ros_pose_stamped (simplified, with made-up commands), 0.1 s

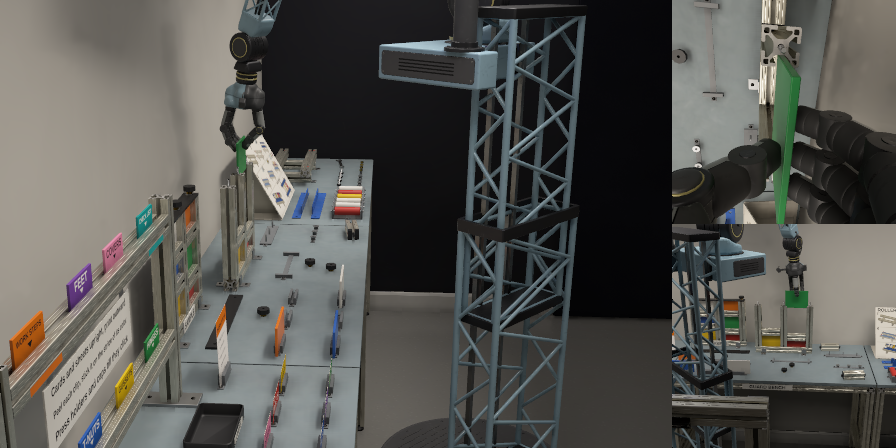R 701 251 1153, 15 2 -99, 70 70 12, 1, tips 0 -13 176, 30 12 179, 0 12 178, -30 11 178. Base. Camera -1246 1716 1621, 70 -66 -28, -69 -73 1
pose: {position: {x: 0.7010, y: 0.2506, z: 1.1528}, orientation: {x: 0.385, y: 0.920, z: 0.036, w: 0.065}}
gripper: {position: 0.0011}
thumb: {thumb_x: 0.0000, thumb_y: -0.0126, thumb_z: 0.1755}
index: {index_x: 0.0303, index_y: 0.0121, index_z: 0.1786}
middle: {middle_x: 0.0000, middle_y: 0.0118, middle_z: 0.1777}
ring: {ring_x: -0.0303, ring_y: 0.0112, ring_z: 0.1781}
base: {forward: 0.0000, left: 0.0000, turn_left: 0.000}

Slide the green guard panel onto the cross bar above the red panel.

pose: {position: {x: 0.7013, y: 0.2502, z: 1.1283}, orientation: {x: 0.386, y: 0.919, z: 0.052, w: 0.064}}
gripper: {position: 0.0000}
thumb: {thumb_x: 0.0000, thumb_y: -0.0016, thumb_z: 0.1711}
index: {index_x: 0.0303, index_y: 0.0052, index_z: 0.1760}
middle: {middle_x: 0.0000, middle_y: 0.0058, middle_z: 0.1752}
ring: {ring_x: -0.0303, ring_y: 0.0049, ring_z: 0.1762}
